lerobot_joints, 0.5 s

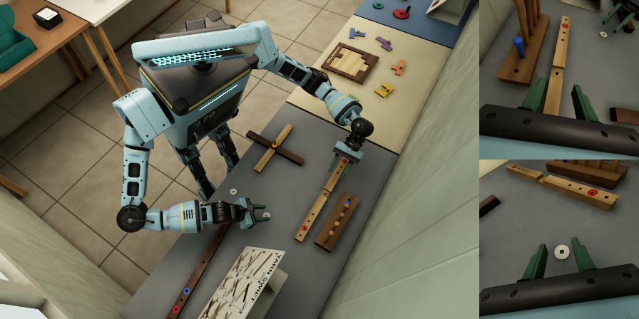R joints 56 45 -68 107 -118 30 -13, 464 -70 42, 36 73 -58, 90 -43 0, 42. L joints 52 43 -30 80 -84 72 -68, 546 261 88, 19 -75 -64, -97 -24 0, 46. Torso joints 468. Base. Camera 764 -405 1240, -40 31 -86, 66 75 -4
{"right_j1.pos": 56.5, "right_j2.pos": 44.7, "right_j3.pos": -68.2, "right_j4.pos": 107.5, "right_j5.pos": -118.0, "right_j6.pos": 29.9, "right_j7.pos": -13.1, "right_grip.pos": 38, "left_j1.pos": 52.0, "left_j2.pos": 43.0, "left_j3.pos": -29.7, "left_j4.pos": 80.2, "left_j5.pos": -84.0, "left_j6.pos": 72.5, "left_j7.pos": -67.5, "left_grip.pos": 42, "t1.pos": 468.4, "forward.pos": 0.0, "left.pos": 0.0, "turn_left.pos": 0.0}

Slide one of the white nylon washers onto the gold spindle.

{"right_j1.pos": 55.4, "right_j2.pos": 42.1, "right_j3.pos": -69.0, "right_j4.pos": 103.6, "right_j5.pos": -118.4, "right_j6.pos": 28.1, "right_j7.pos": -15.0, "right_grip.pos": 38, "left_j1.pos": 52.0, "left_j2.pos": 43.0, "left_j3.pos": -29.7, "left_j4.pos": 80.2, "left_j5.pos": -84.0, "left_j6.pos": 72.5, "left_j7.pos": -67.6, "left_grip.pos": 42, "t1.pos": 468.4, "forward.pos": 0.0, "left.pos": 0.0, "turn_left.pos": 0.0}
